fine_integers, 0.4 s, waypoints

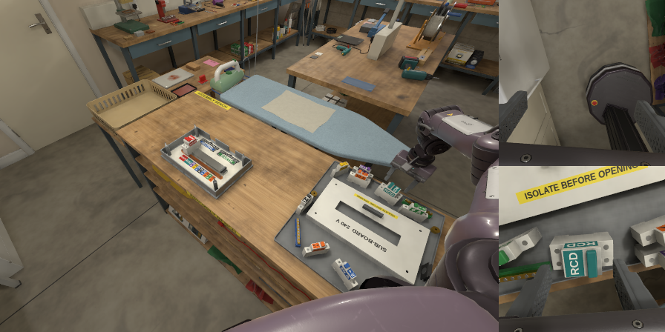R 377 -702 962, 0 0 -100, 94 33 0, 62. L 366 430 1221, 0 0 -100, 22 -98 0, 110. Base. Head -21 49. Camera 127 -29 1596, 62 -23 -75, -35 -94 0
37747,-70165,96163,18103,25645,-2,6229,36630,42971,122106,31224,3441,-22,11000,0,0,0,-3594,8505

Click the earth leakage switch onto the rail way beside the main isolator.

37910,-70273,92271,18225,25580,0,6229,36716,42930,122097,31218,3439,-44,11000,1,3,-2,-3591,8505
